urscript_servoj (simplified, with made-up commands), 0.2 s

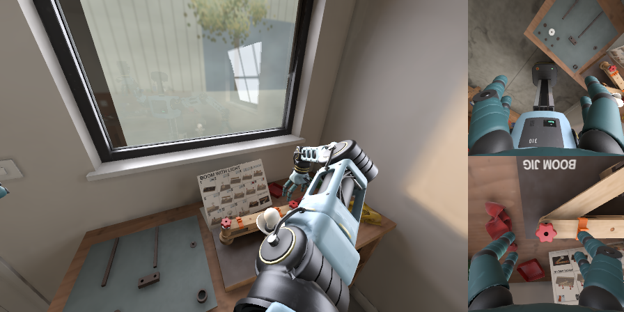R joints 47 115 -93 58 -50 66 68, 100 -769 1013, 0 0 -100, 70 72 0, 93, tips 19 -54 131, 19 55 131, -19 55 131, -19 -55 131. L joints 139 -9 -109 34 -40 115 -43, 447 -21 1402, 0 0 -100, 0 -100 0, 112, tips 19 66 131, 19 -66 131, -19 -66 131, -19 66 131. Torso joints 792. Base. Camera 94 -86 1524, 41 -80 -44, -89 -46 0
right: servoj([0.8119, 2.0096, -1.6174, 1.0178, -0.8669, 1.1520, 1.1875])
right: rq_move(42)
right: set_thumb([0.019, -0.054, 0.131])
right: set_index([0.019, 0.055, 0.131])
right: set_middle([-0.019, 0.055, 0.131])
right: set_ring([-0.019, -0.055, 0.131])
left: servoj([2.4245, -0.1649, -1.9038, 0.6017, -0.6957, 2.0095, -0.7483])
left: rq_move(0)
left: set_thumb([0.019, 0.066, 0.131])
left: set_index([0.019, -0.066, 0.131])
left: set_middle([-0.019, -0.066, 0.131])
left: set_ring([-0.019, 0.066, 0.131])
set_torso([0.792])
set_base([0.000, 0.000, 0.0000])

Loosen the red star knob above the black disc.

right: servoj([0.8211, 1.9841, -1.6479, 0.9995, -0.8543, 1.1337, 1.1796])
right: rq_move(58)
right: set_thumb([0.019, -0.050, 0.131])
right: set_index([0.019, 0.051, 0.131])
right: set_middle([-0.019, 0.051, 0.131])
right: set_ring([-0.019, -0.051, 0.131])
left: servoj([2.4241, -0.1660, -1.9040, 0.5999, -0.6959, 2.0102, -0.7489])
